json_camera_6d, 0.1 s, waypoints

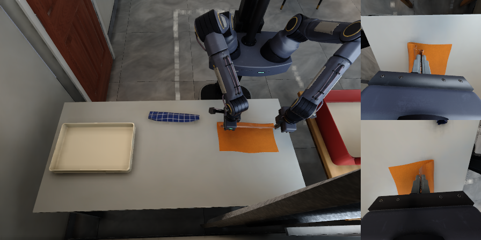R 223 24 1013, 1 37 93, 5 -93 37, 2. L 478 34 1012, -1 37 93, -6 93 -37, 2. Base. Camera 986, 1 -48 -88
{"right": {"position": [0.223, 0.024, 1.013], "rotation": [-0.998, -0.048, 0.028, 0.055, -0.929, 0.367], "gripper": 0.002}, "left": {"position": [0.478, 0.034, 1.012], "rotation": [0.998, 0.059, -0.010, -0.058, 0.929, -0.367], "gripper": 0.002}, "base": [0.000, 0.000, 0.000]}

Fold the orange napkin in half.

{"right": {"position": [0.219, 0.066, 1.018], "rotation": [-0.999, -0.050, 0.013, 0.051, -0.917, 0.395], "gripper": 0.000}, "left": {"position": [0.480, 0.077, 1.016], "rotation": [0.998, 0.053, -0.018, -0.056, 0.916, -0.397], "gripper": 0.000}, "base": [0.000, 0.001, 0.000]}
